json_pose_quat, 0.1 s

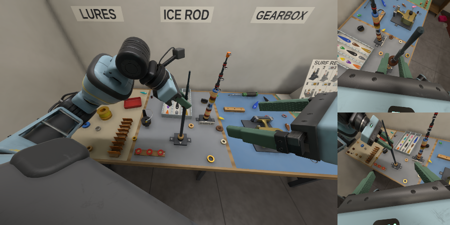R 414 -51 332, 38 68 -63, 87 -49 0, 110. L 498 114 250, 41 -54 -73, -80 -60 -1, 27. Base. Head 26 46. Camera 202 35 505, 63 30 -72, 44 -90 0
{"right": {"position": [0.414, -0.051, 0.332], "rotation": [0.218, -0.779, -0.455, -0.373], "gripper": 0.110}, "left": {"position": [0.498, 0.114, 0.250], "rotation": [0.161, 0.831, -0.420, 0.327], "gripper": 0.027}, "base": [0.000, 0.000, 0.000], "head": [0.452, 0.800]}

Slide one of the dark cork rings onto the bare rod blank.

{"left": {"position": [0.497, 0.113, 0.249], "rotation": [0.158, 0.830, -0.421, 0.330], "gripper": 0.023}}
